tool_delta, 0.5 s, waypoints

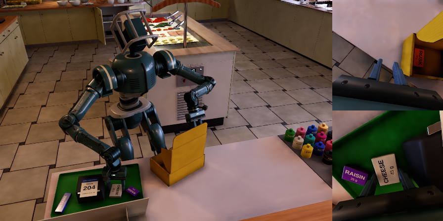R -264 1011 989, -1 100 -1, -100 -1 2, 56. L 176 910 1320, 24 86 -45, -81 -7 -58, 30. Base. Camera 1790, -1 50 87, 100 2 0

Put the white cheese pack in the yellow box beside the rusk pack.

R500500465500500500497 B500500500
